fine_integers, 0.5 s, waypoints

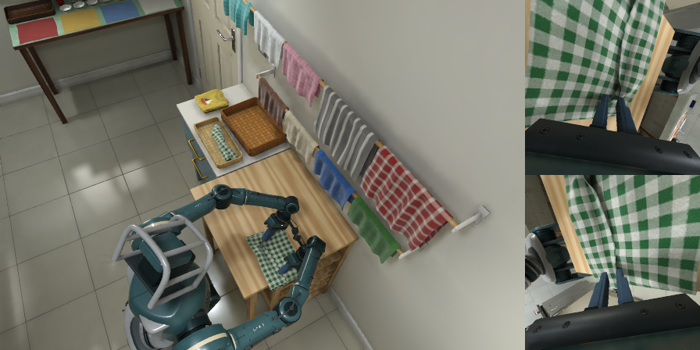R 468 -35 29, -62 8 -78, 78 0 -62, 14. L 479 134 31, -61 -8 -79, -79 0 61, 14. Base. Camera 76 -468 1510, 30 50 -81, 88 -48 3
46778,-3490,2932,-18372,-17755,5552,1415,47916,13365,3129,18383,-17874,-5443,1445,0,0,0

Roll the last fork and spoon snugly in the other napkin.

47440,-3443,4795,-18330,-17794,5501,1415,48499,13354,5018,18417,-17888,-5406,1445,0,11,0
